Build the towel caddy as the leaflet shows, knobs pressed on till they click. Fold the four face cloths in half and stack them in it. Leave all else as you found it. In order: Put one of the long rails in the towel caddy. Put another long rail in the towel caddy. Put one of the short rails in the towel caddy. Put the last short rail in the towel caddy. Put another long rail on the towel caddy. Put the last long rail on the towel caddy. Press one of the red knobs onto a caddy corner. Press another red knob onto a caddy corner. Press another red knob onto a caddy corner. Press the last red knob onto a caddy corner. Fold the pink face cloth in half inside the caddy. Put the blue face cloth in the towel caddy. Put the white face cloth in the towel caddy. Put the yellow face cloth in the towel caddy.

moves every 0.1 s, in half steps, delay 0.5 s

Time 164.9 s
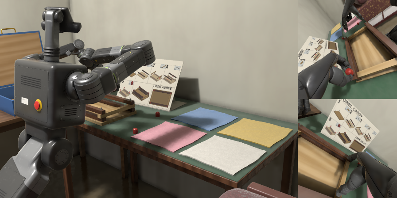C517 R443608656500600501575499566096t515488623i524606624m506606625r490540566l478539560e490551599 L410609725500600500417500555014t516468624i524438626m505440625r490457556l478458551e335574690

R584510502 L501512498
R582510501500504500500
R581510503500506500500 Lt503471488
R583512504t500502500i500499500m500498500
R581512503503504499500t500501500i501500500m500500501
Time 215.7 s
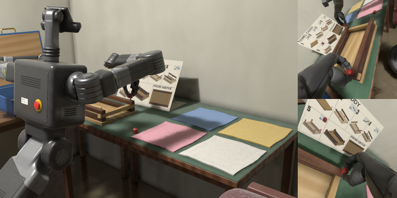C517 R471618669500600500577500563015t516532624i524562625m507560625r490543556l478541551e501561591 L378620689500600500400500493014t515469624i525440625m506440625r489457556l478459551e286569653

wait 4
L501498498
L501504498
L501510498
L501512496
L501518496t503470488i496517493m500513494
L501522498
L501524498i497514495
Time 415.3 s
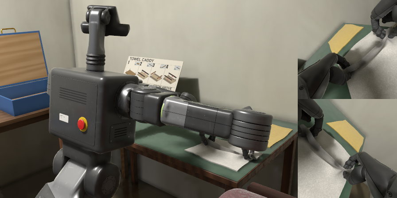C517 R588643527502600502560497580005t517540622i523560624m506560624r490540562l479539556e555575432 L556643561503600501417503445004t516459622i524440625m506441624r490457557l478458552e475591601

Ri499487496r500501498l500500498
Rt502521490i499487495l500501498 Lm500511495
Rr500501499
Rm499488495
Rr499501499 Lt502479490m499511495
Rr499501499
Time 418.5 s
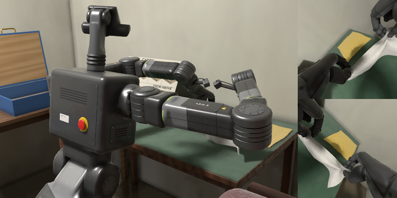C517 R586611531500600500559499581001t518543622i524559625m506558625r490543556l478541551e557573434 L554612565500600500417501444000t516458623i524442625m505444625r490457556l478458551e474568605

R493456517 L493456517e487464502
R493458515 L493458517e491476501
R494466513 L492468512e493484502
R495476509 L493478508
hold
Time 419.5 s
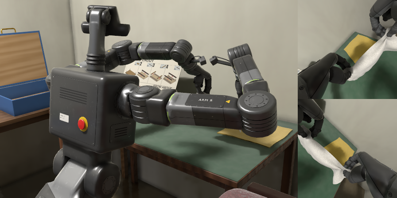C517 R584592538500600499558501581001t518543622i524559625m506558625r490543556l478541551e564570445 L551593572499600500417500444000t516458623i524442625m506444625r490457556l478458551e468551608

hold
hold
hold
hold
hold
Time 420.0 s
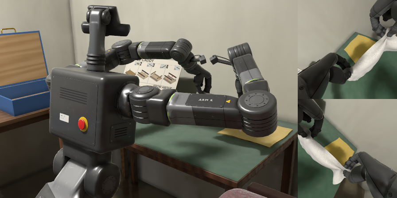C517 R584592538500600499558501581001t518543622i524559625m506558625r490543556l478541551e564570445 L551593572499600500417500444000t516458623i524442625m506444625r490457556l478458551e468551608

hold
hold
hold
hold
hold
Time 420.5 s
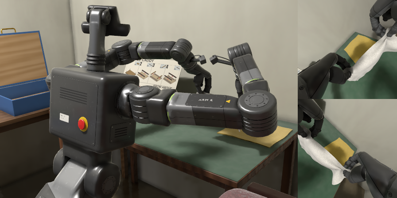C517 R584592538500600499558501581001t518543622i524559625m506558625r490543556l478541551e564570445 L551593572499600500417500444000t516458623i524442625m506444625r490457556l478458551e468551608

hold
hold
B500504500
B501513500
B502525500
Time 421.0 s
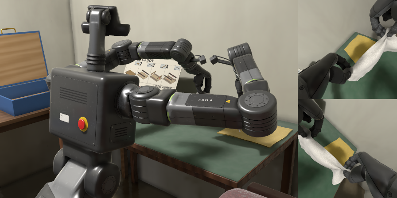C517 R584592538500600499558501581001t518543622i524559625m506558625r490543556l478541551e564570445 L551593572499600500417500444000t516458623i524442625m506444625r490457556l478458551e468551608

L491496508498498499500 B503537500
B504547500
B505555500
B505560500
B505563500
R499498497 B506564500
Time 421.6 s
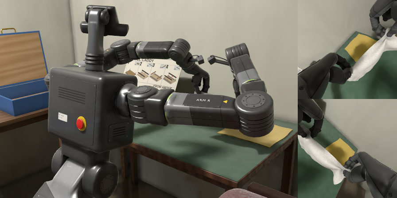C517 R581592541499600500558501581001t518543622i524559625m506558625r490543556l478541551e560569449 L548593575499600501417500444000t516458623i524442625m506444625r490457556l478458551e464551612

B506563499
B505561499
B504555500
B504548500
B504538500
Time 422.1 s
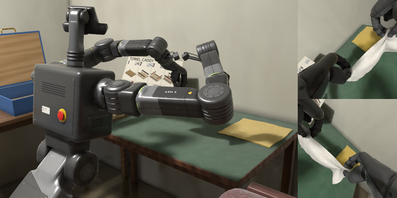C517 R559592564500600499558501581001t518543622i524559625m506558625r490543556l478541551e539569470 L526593598499600499418499443000t516458623i524442625m506444625r490457556l478458551e443551633

B503528500
B501516500
hold
hold
hold
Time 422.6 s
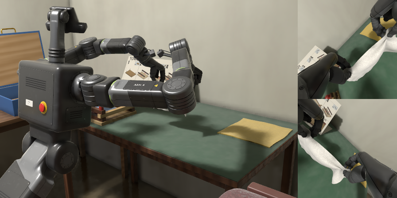C517 R537592586500600499558501581001t518543622i524559625m506558625r490543556l478541551e517570492 L504593620499600499417499444000t516458623i524442625m506444625r490457556l478458551e422551655

hold
hold
hold
hold
hold
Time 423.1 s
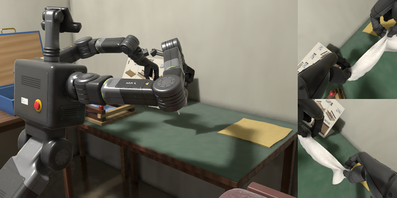C517 R532592592500600499558501581001t518543622i524559625m506558625r490543556l478541551e511570498 L499593625499600500417499444000t516458623i524442625m506444625r490457556l478458551e416551661

R498498499
hold
hold
hold
hold
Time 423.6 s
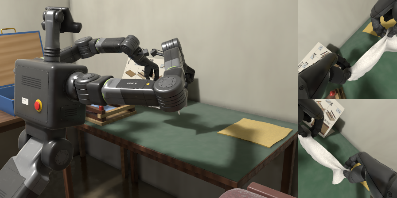C517 R531592592500600499558501581001t518543622i524559625m506558625r490543556l478541551e511570498 L499593626499600500417499444000t516458623i524442625m506444625r490457556l478458551e416551661

hold
hold
hold
R487496508 L486496510
R473496519 L472496521e479488519
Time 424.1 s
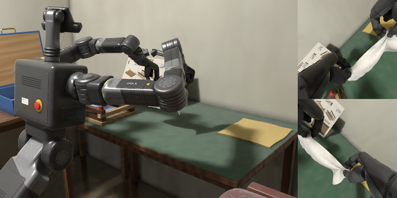C517 R532592592500600499558501581001t518543622i524559625m506558625r490543556l478541551e511570498 L499593625499600500417499444000t516458623i524442625m506444625r490457556l478458551e416551661

R460496533501500498500 L458496533e464486533
R452496539503500499500 L452496539e458492539
R449498542 L449496542e455500542
R449496542503498499500 L447494542e454498540
R449496542 L447496542500498500500
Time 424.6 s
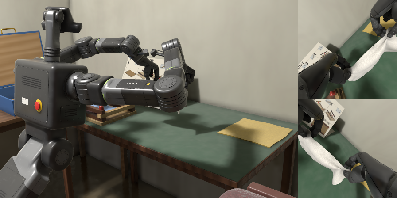C517 R531592592499600500559501581001t518543622i524559625m506558625r490543556l478541551e512569499 L498593626499600500417499444000t516458623i524442625m506444625r490457556l478458551e415551662

R447496542501500498500 L447496542
R447496542 L447494542
R447498542503500499500 L446496544
R448496544 L446496544
R448496544503498499500 L447496542
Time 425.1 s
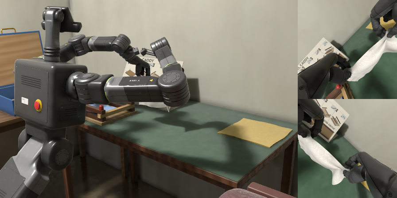C517 R520592602500600501558499581001t518543622i524559625m506558625r490543556l478541551e515567507 L487592635500600500417500444000t516458623i524442625m506444625r490457556l478458551e404549672

R449496542e506480559 L449496542e441498525
R447498540501500498500 L449496542e443500521
R449496542503500497500 L449494542
R449498542 L447496542
R450498545 L448498544
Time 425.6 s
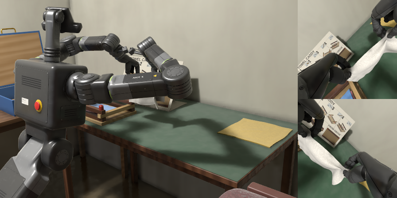C517 R507592613501600502558497581001t518543622i524559625m506558625r490543556l478541551e519565521 L474592647500600500418500443000t516458623i524442625m506444625r490457556l478458551e390551681

R450498545503500499500 L450498545
R452498545503500497500 L452498545501498498500
R452498545503500497500 L452496545
R454498546503500497500 L452496545502500501500e439508506
R454496546 L454498546e438504503
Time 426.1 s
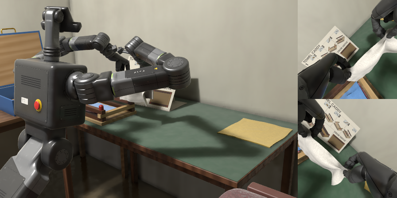C517 R494591625503600504557495582001t518543622i524559625m506558625r490543556l478541551e521561537 L461591657500600500418500443000t516458623i524442625m506444625r490457556l478458551e375552688

R454496546505500497500 L454498546
R454498546 L454498546
R454498546505500497500 L454496546
R454498546 L454498546
R456500545503500497500 L454498546
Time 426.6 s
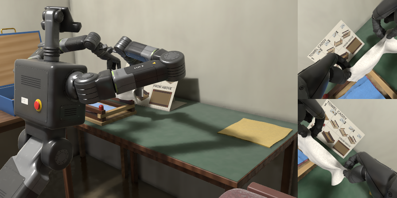C517 R482591637505600506557492582000t518543622i524559625m506558625r490543556l478541551e518558555 L449591669500600500418500442000t516458623i524442625m506444625r490457556l478458551e358556691

R456500547505500497500 L456500547
R457502547505500497500 L456500547
R457504547505500497500i497485494 L457502547
R460506546506500496500 L457504547
R462506547506500496500 L460506546e458510486
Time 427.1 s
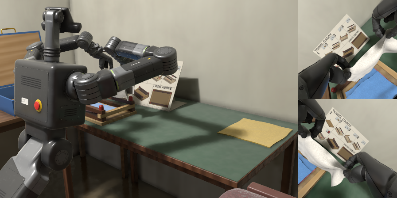C517 R470591649506599509557489581000t518543622i524559625m506558625r490543556l478541551e512555572 L437591682500600500418500443000t516458623i524442625m506444625r490457556l478458551e342559691

R464512547508500496500 L462510547e456512486
R467520544508500496500 L466518546e466510487
R476536534505500497500 L476534536
R489546522505500497500 L486544523
R497544510 L494542511
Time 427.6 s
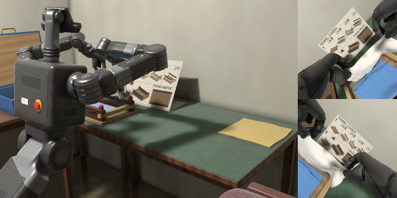C517 R459593662509599513557484581000t518543622i524559625m506558625r490543556l478541551e503554586 L426593695500600500418500443000t516458623i524442625m506444625r490457556l478458551e329564688

R502530501 L499530502
R503514497503500499500 L501512498
R501504496
hold
hold
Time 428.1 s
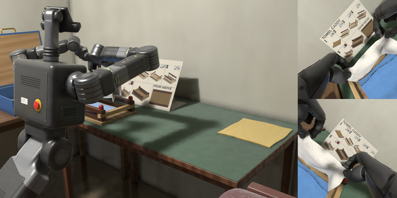C517 R452600673512598517556479580000t518543622i524559625m506558625r490543556l478541551e495558596 L418600705500600500418500443000t516458623i524442625m506444625r490457556l478458551e321567685

L501498498
hold
hold
R504498495 L503496497
L504496495
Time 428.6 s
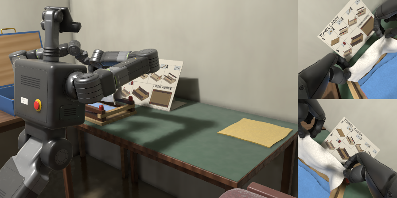C517 R452604674513597518556477580000t518543622i524559625m506558625r490543556l478541551e495560596 L418604706500600500418500443000t516458623i524442625m506444625r490457556l478458551e321569685

hold
hold
hold
R501496496 L499498497
hold
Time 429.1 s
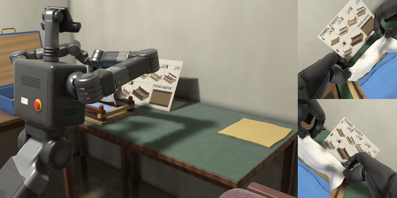C517 R452604674513597518556477580000t518543622i524559625m506558625r490543556l478541551e496560596 L418604706500600500418500443000t516458623i524442625m506444625r490457556l478458551e321569685

R501502498 L500500500
R501510503 L499506502
R501516504 L501510504
R503516505 L501512504
R504516506 L501510504
R506514506 L501510503
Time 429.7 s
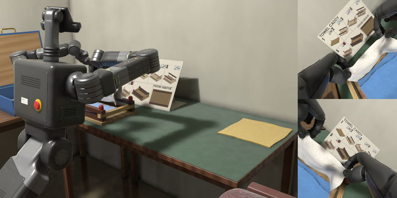C517 R453604674513597518556477580000t518543622i524559625m506558625r490543556l478541551e496560596 L419604705500600500418500443000t516458623i524442625m506444625r490457556l478458551e321569685

R506512506 L501510503
R506512506 L502512501
R502510501 L499510497
R494506492 L496506492
R488502484499500502500 L493502489
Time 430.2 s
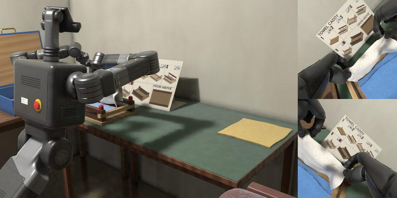C517 R453609676513597518556477580000t518543622i524559625m506558625r490543556l478541551e495562597 L419607707500600500418500443000t516458623i524442625m506444625r490457556l478458551e321570685

R487500481 L491502489
R487500483 L491502489
R487502483498500499500 L491502489
R485502482 L491502489
R487500483 L491502489
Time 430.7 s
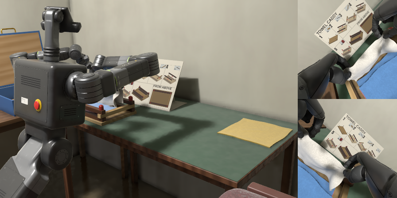C517 R453612676513597518556477580000t518543622i524559625m506558625r490543556l478541551e495564597 L419610707500600500418500443000t516458623i524442625m506444625r490457556l478458551e321571685

R488502484499500502500 L493504489
R490506486 L492508491501500498500
R491510489497500501500 L494512492
R489512488497500501500 L494514492501500498500
R490512486497500501500 L492514491503500499500
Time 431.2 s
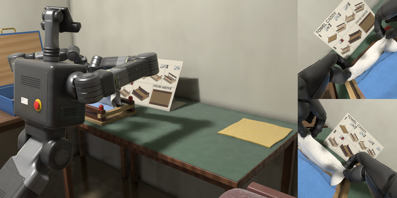C517 R449612672512598517556479580000t518543622i524559625m506558625r490543556l478541551e495564598 L416611705500600500418500443000t516458623i524442625m506444625r490457556l478458551e318571684

R492510487 L489512488
R492510487497500501500 L490510486501500498500
R492510487 L490510486501500498500
R489510488 L489510488
R489510488 L490510486503500499500
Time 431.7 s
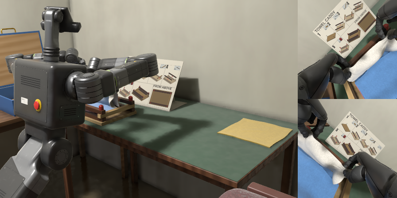C517 R447615669511598516556481580000t518543622i524559625m506558625r490543556l478541551e494565598 L414615703501600501418501443000t516458623i524442625m506444625r490457556l478458551e316572683

R490510486499500502500 L490510486503500497500
R490510486497500501500 L490510486
R490510486 L489512488501500498500
R489512488497500501500 L489512488501500498500
R491512489 L487510487501500498500
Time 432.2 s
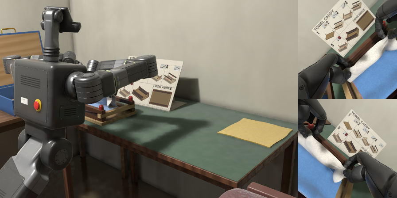C517 R444618667510598515556482581000t518543622i524559625m506558625r490543556l478541551e494566599 L412618700503600502418503443000t516458623i524442625m506444625r490457556l478458551e312573681

R492510487 L490510486
R492510487 L490512486503500499500
R490510486499500502500 L490510486
R493506489 L491506489501500498500
R497502495
